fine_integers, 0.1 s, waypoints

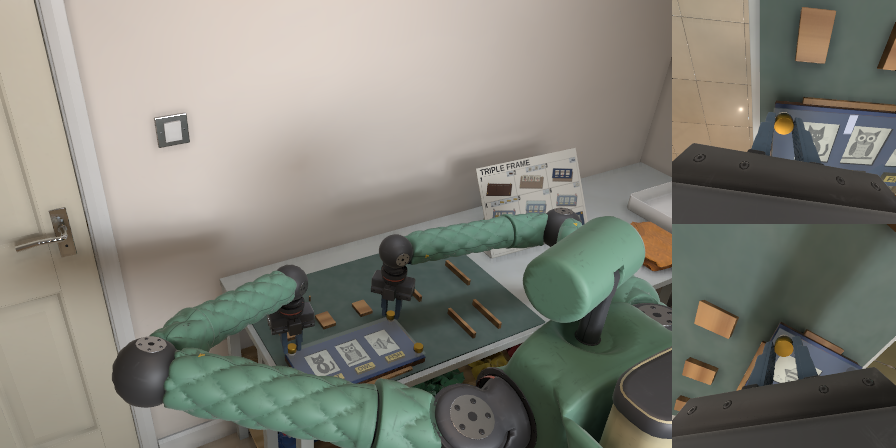R 653 5 64, 0 0 -100, -75 -66 0, 25. L 658 305 61, 0 0 -100, -15 -99 0, 25. Base. Camera -443 774 1188, 75 -40 -53, -47 -88 1
65253,498,6368,28624,-12911,68,2514,65755,30501,6059,-31293,2439,3,2477,0,0,0

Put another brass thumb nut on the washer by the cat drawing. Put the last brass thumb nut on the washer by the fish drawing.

65272,506,6424,22643,-21755,66,1536,65702,30555,6070,-28640,12874,115,1708,0,-8,-5
